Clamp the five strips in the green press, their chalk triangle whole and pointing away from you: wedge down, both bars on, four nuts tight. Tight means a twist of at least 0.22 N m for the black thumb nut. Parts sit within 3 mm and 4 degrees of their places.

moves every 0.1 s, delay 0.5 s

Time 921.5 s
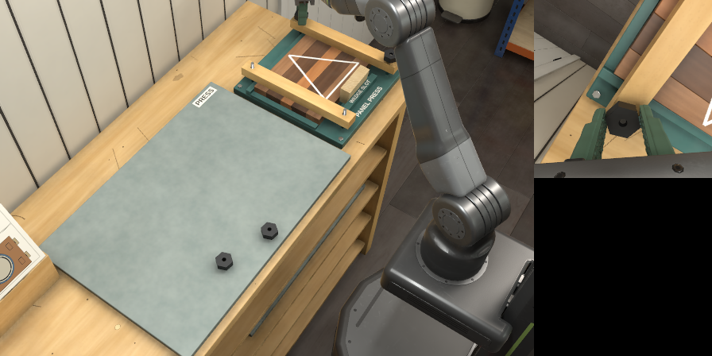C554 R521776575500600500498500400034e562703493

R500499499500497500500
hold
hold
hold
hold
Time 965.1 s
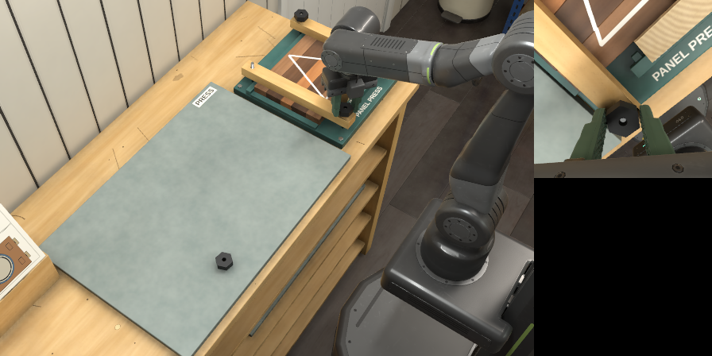C554 R543775495500600500600500510035e603676437

R500500499500554500500
R500500499500553500500
R500500499500549500500
R500500499500542500513
R500500499500531500500
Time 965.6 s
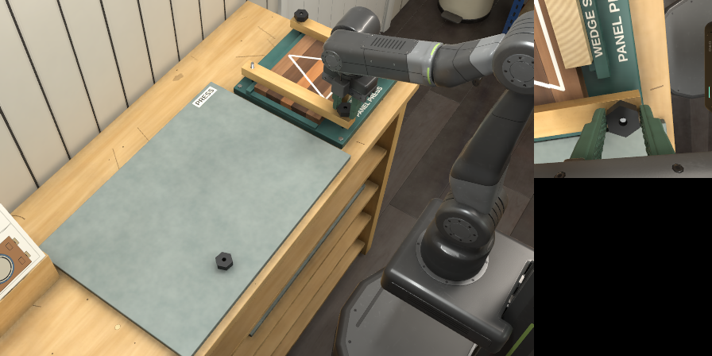C554 R543775495500600500563500422035e603676437

R500500499500521500500
R500500499500511500500
hold
hold
hold
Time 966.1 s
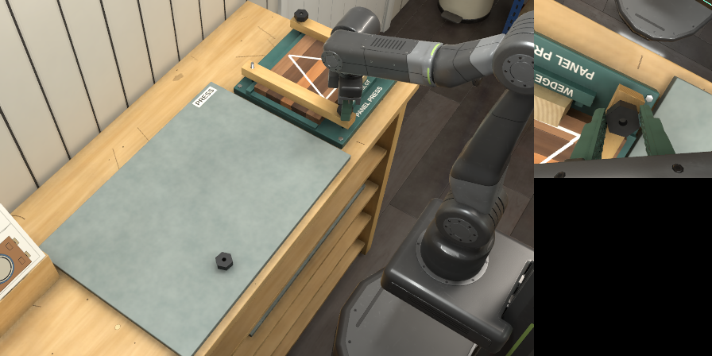C554 R543775495500600500481500402035e603676437

hold
R500486500
R498475497500496500504
R490479486500480500500
R480491473500463500500
R474499465500453500500
R474502463500449500500
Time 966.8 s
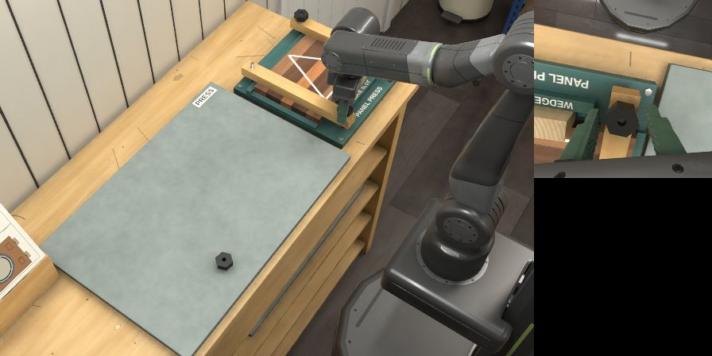C554 R543775495500600500468500405048e604676436

R474503463499448500500
R473503463499449500500
R473503463499449501500
R473503463500449501500
R473503463500449500500
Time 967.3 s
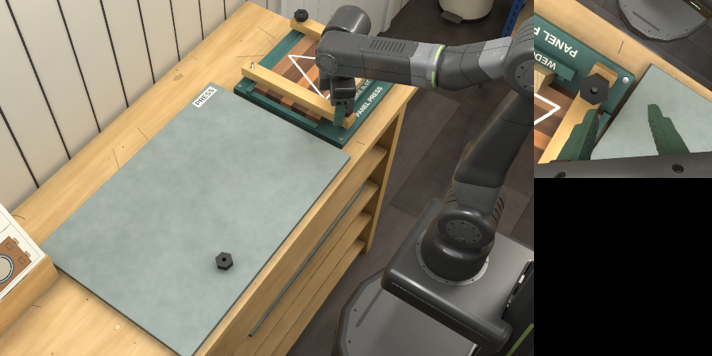C554 R534768483500600501522501403052e606676435

R473503463499449500500
R473503463499449500500
R474503463499449500500
R474503463500449500500
R474503463500449500500
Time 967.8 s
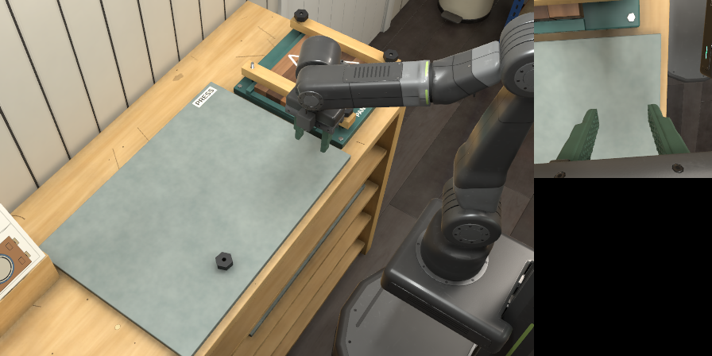C554 R520769464500600501592500461052e600676436

R474503464499449500500
R474503464499449500500
R474502464499449501500
R474502463499449501500
R474503464500449500500
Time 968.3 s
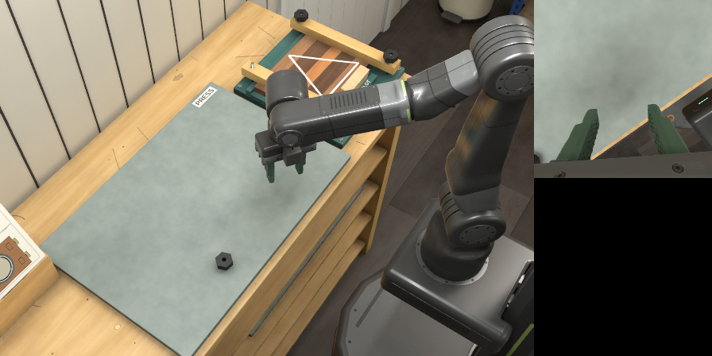C554 R506771444500600501585499552052e589677434

R474503464500449500500
R475503465500450500500
R477502467500453500500
R481501474499463500500
R487501482499474501500
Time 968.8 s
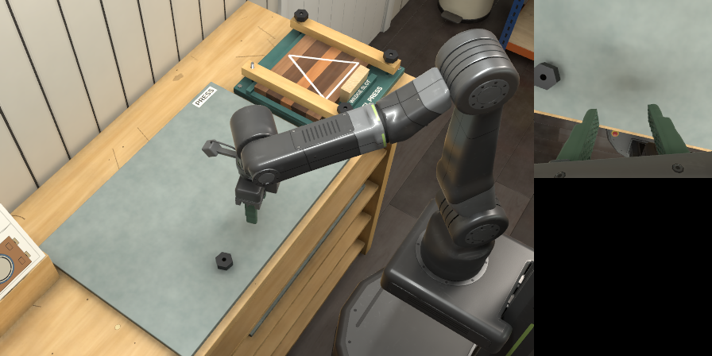C554 R491772424500600500508500600052e576680427

R494500491499486501500
hold
R501499501500500500500
hold
R501501501
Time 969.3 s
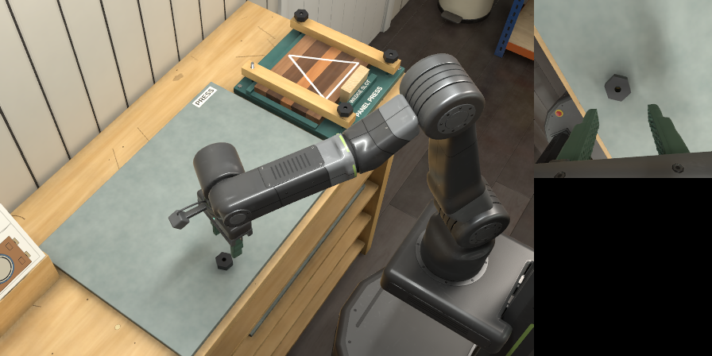C554 R479774407500600500434500575052e565685421

R502509501
R502517501
R502522501
R502523501
R501521501
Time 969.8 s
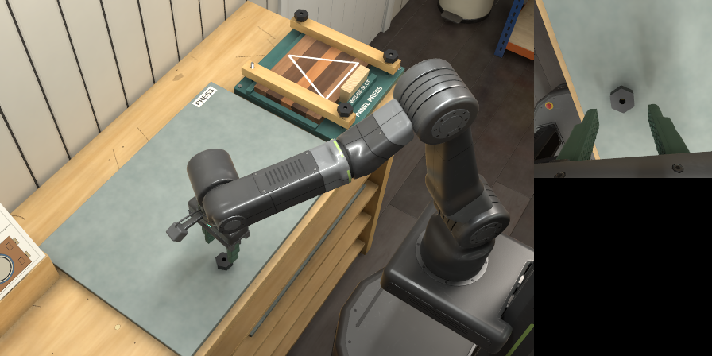C554 R478774406500600500428500569052e564685420

R501517501
R501509501
hold
hold
R501499500500500500472
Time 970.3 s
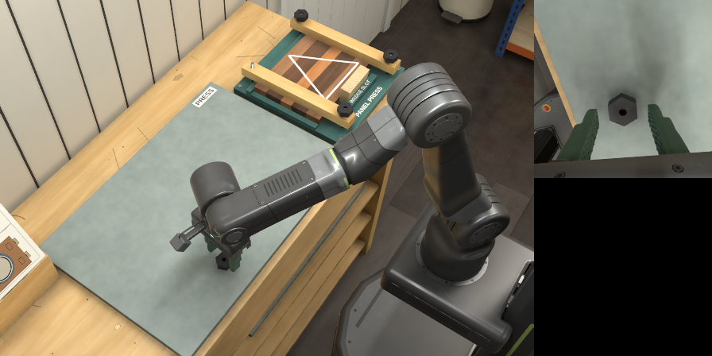C554 R478785406500600500428500569052e561687419

hold
hold
hold
hold
hold
hold
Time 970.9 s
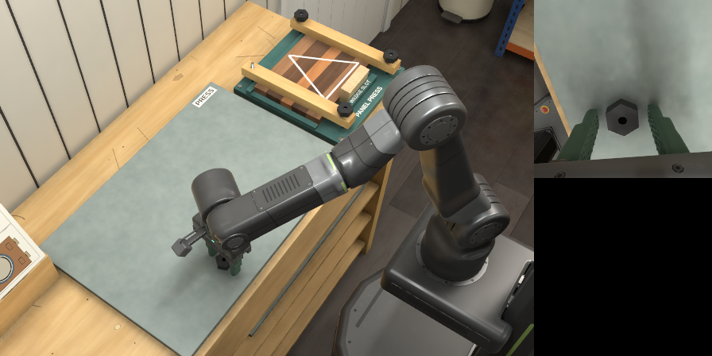C554 R478788406500600500428500569052e560687419

hold
hold
hold
R501499501
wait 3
R501486501
R501472501
R502461502
R502457506500498500500
R503459520500493500500
R504466537500488500500
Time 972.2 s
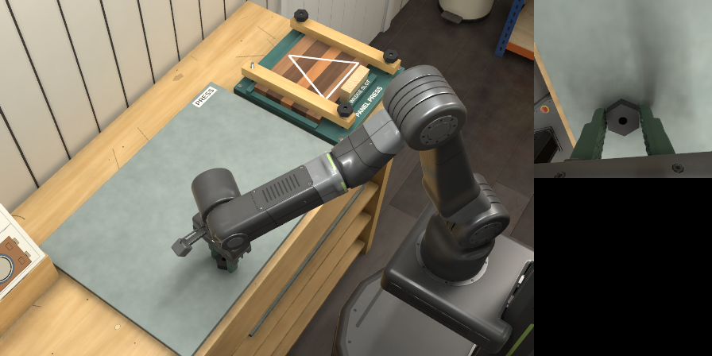C554 R478786406500600500428500569035e561687419

R506480552500483500500
R507492562500479500500
R507498566501478500500
R507500567501478500500
R507500566501478500500
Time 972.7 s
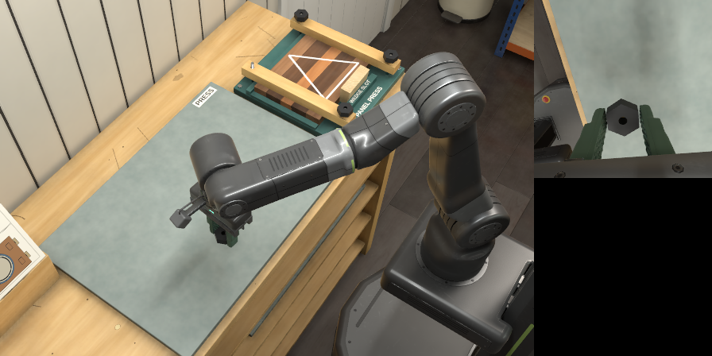C554 R479766415500600500422500562035e569683424

R507499567501477500500
R507499567501477500500
R507500566500477500500
R507500566500478500500
R507500566501478500500
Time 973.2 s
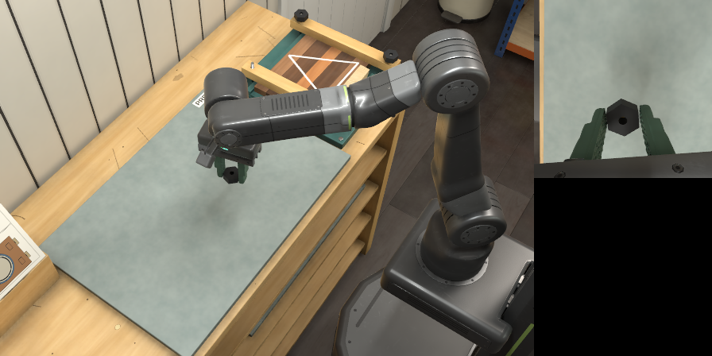C554 R483764449500600500404500527035e571682434

R507499566501477501500
R507499566501477500500
R507499566501477500500
R507500566501478500500
R507501563500479500500
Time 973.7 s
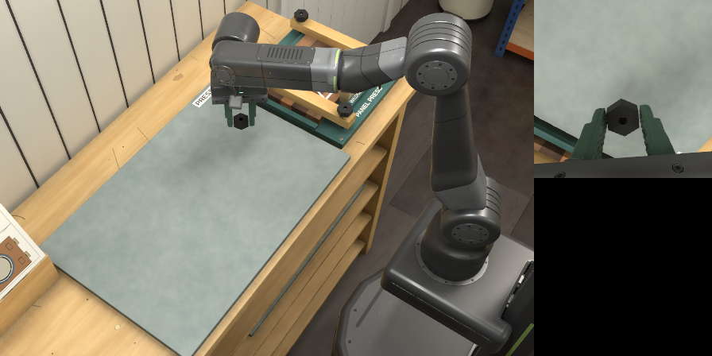C554 R486764484500600500401500486035e567683445

R507504558500480500500
R505510543501485500500
R503514526501491501500
R502510510501495500500
R501503502
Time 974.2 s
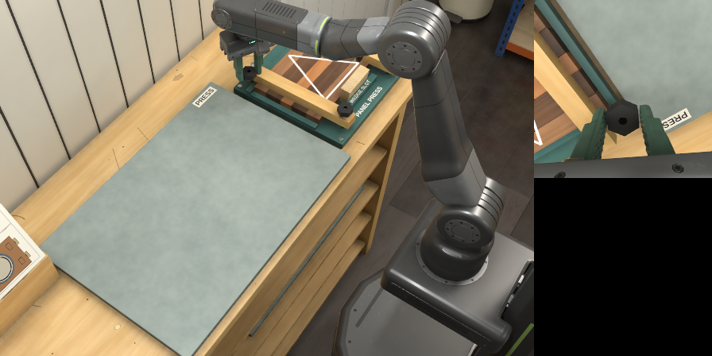C554 R490764519500600500415500447035e560689461

R500499499500500500500
hold
R501500499
R500501498
R499503498
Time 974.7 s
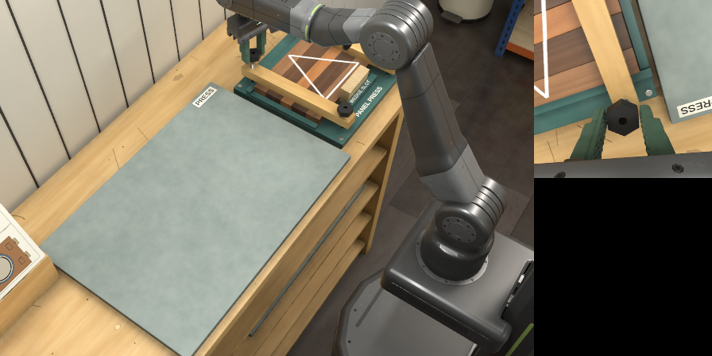C554 R491769532500600500425500434035e556694468

R499504498
R500505498
R500505499
R500505499
R501505500
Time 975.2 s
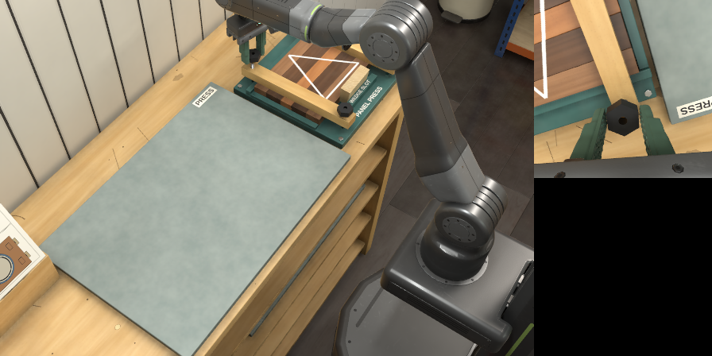C554 R491770532500600500424500434035e556694468

R501505499
R501505499
R500503499
hold
hold
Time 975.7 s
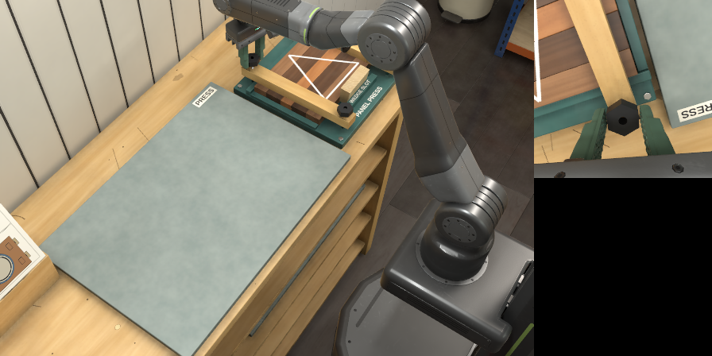C554 R490773532500600500424500434035e555694469

R501501499500516500500
R501501499500534500500
R501501499500547500500
R501501499500553500500
R501501499500556501500
R501501499500557501500
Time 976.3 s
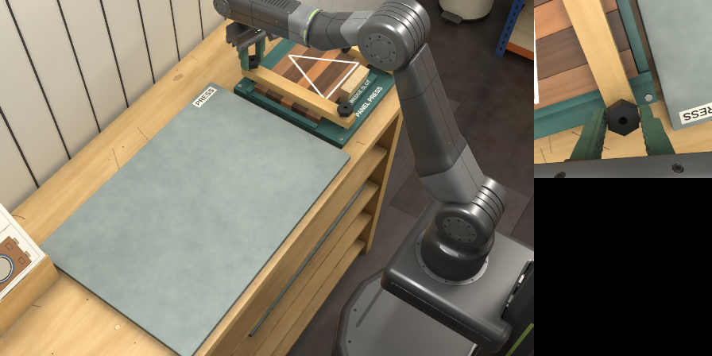C554 R490774532500600500423500436035e555694469

R501501499500558500500
R501501499500558500500
R501501499500557501500
R500501499500557501500
R500501499500558500500
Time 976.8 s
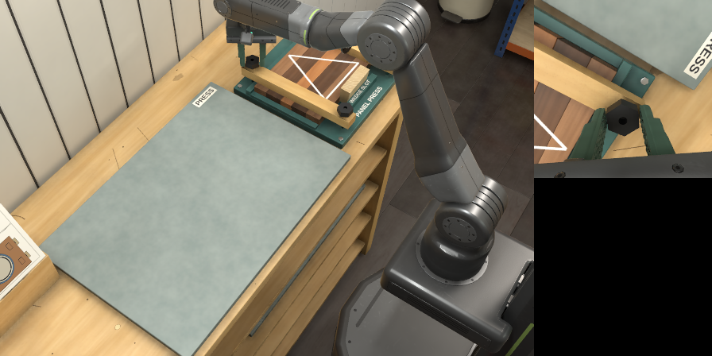C554 R490774532500600500402500521035e555694469

R500501498500558500500
R500501499500557501500
R500501499500557500500
R500501499500557500500
R500501499500558500500
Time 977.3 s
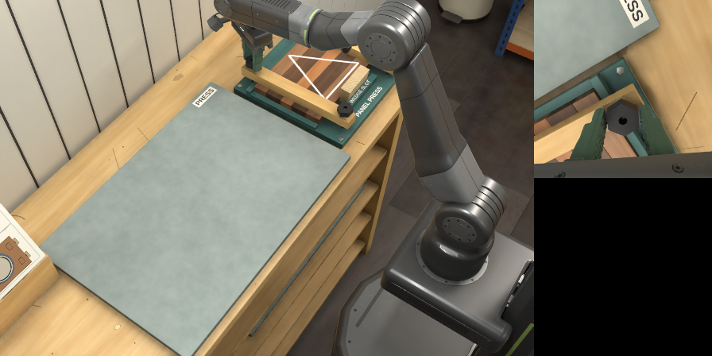C554 R491774532500600500469500595035e555694469

R500501499500558500500
R500501499500557500500
R500501499500557500500
R500501499500557500500
R500501499500558500500
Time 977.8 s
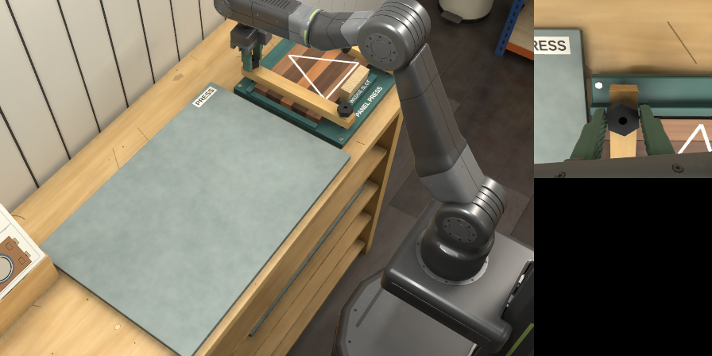C554 R491774532500600500566500575035e555694469

R500501499500558500500
R500501499500557500500
R500501499500557500500
R500501500500557500500
R500501500500557500500
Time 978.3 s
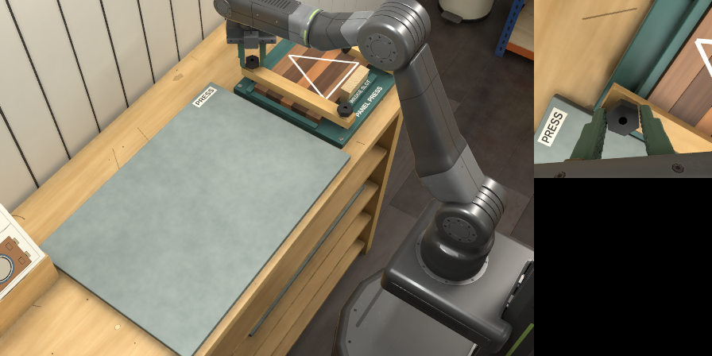C554 R490774531500600500598500480035e555694469

R500501500500554500500
R500501499500548500510
R500501499500536500508
R500501499500522500500
R500501499500505500500
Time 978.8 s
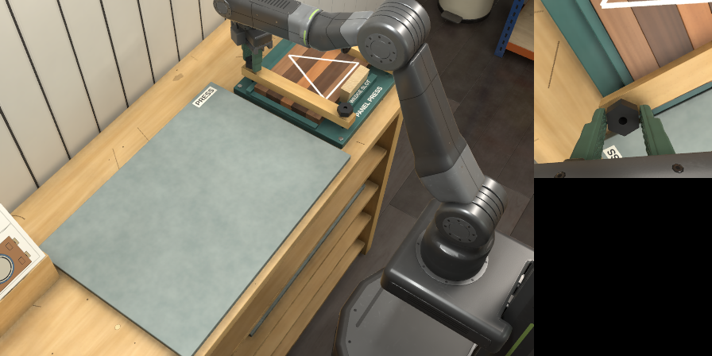C554 R490774532500600500533500405035e555694469

R500501499500489500500
R501499499500473500500
R502498499500461501500
R501499499500452500500
R501500500500447500500
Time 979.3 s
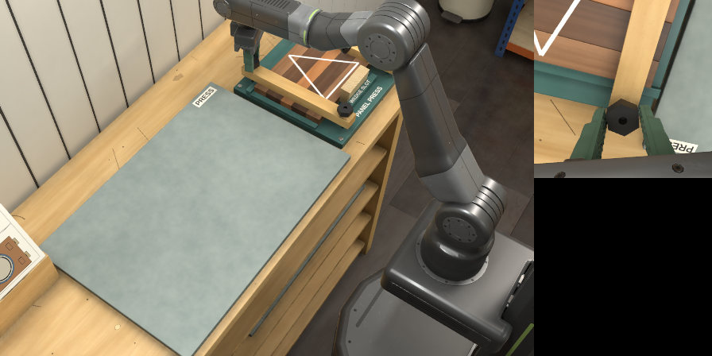C554 R490774532500600500469500405043e555695469

R501500500500444500500
R501499499500443500500
R501499499500443500500
R501499499500443500500
R501499500500444500500
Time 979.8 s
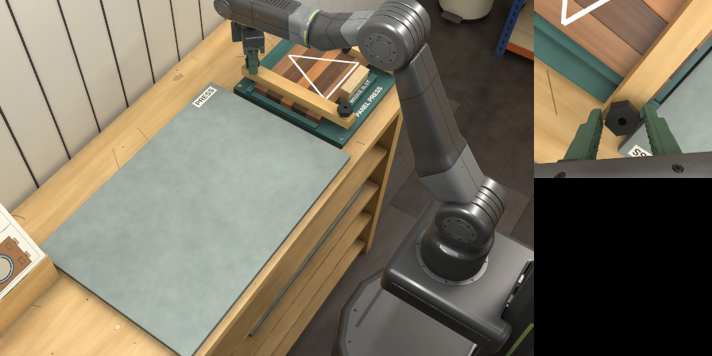C554 R490774531500600500532500405043e555694469

R501499500500444500500
R501500500500443500500
R501500499500443500500
R500499499500443500500
R500499499500443500500
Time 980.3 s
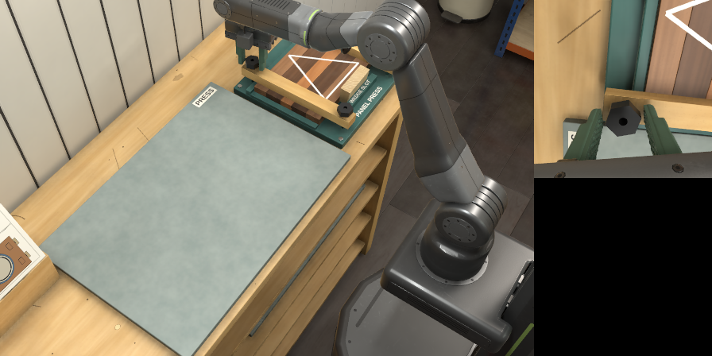C554 R490774531500600500598500480043e555694469

R501499500500444500500
R501499500500444500500
R501499499500443500500
R501500499500443500500
R501499499500443501500
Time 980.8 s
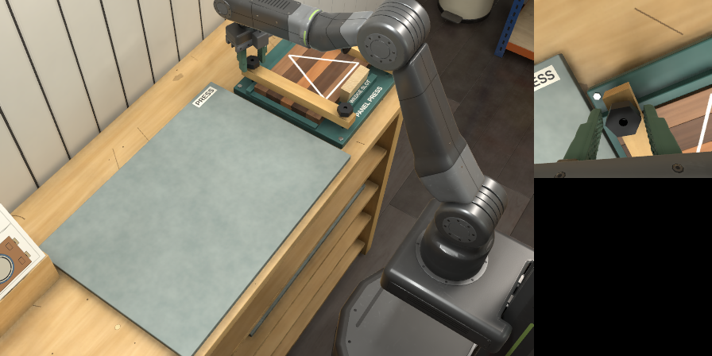C554 R490774532500600500566500575043e555694469

R501499500500443501500
R501499500501444500500
R500500500501444500500
R500499499500443500500
R501499499500444500481
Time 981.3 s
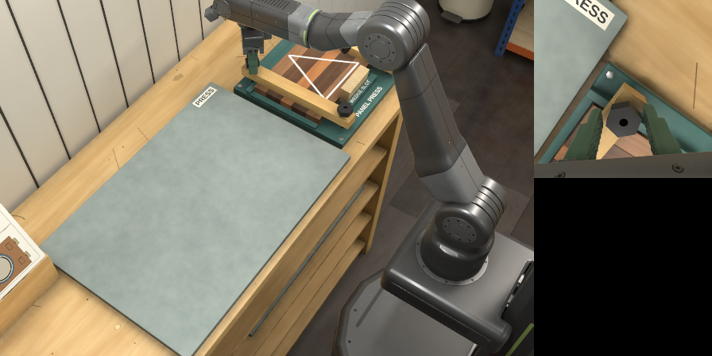C554 R490774531500600500469500595043e555694469

R501499499500451500500
R501499499500461500500
R500500500500478500500
hold
R500500500500499501500
